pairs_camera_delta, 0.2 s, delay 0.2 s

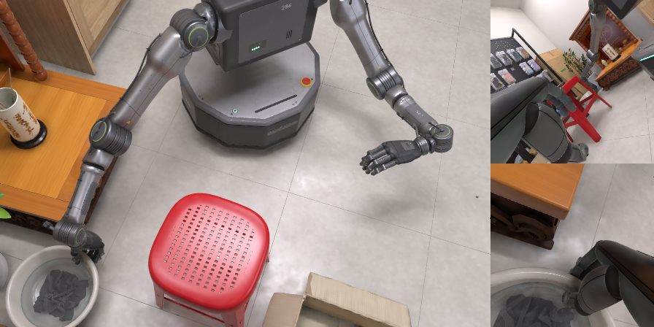R -593 342 1612, -33 80 50, 41 -35 84, 10, tips 18 41 148, 25 70 149, 5 69 149, -15 70 145, -33 73 130. L 443 8 1569, -60 59 54, 75 19 63, 62, tips 18 -15 148, 25 -96 149, 5 -96 149, -15 -96 145, -33 -98 130. Camera 1685, 3 -47 -88

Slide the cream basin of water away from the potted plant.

R: position x=+0 y=+0 z=+0 grip=-10 thumb thumb_x=+0 thumb_y=+7 thumb_z=+0 index index_x=+0 index_y=-9 index_z=+0 middle middle_x=+0 middle_y=-5 middle_z=+0 ring ring_x=+0 ring_y=-8 ring_z=+0 little little_x=+0 little_y=-10 little_z=+0 | L: grip=+1 thumb thumb_x=+0 thumb_y=+0 thumb_z=+0 index index_x=+0 index_y=-1 index_z=+0 ring ring_x=+0 ring_y=+0 ring_z=+0
